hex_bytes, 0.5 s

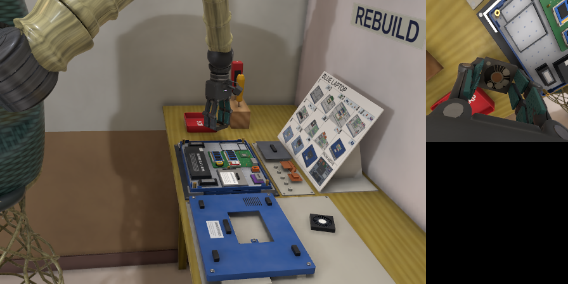R 42 536 1401, 1 100 0, -70 0 -72, 57. Camera 607, 2 40 92, 100 -5 0

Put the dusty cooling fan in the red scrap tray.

58C7247F88007F73B6935
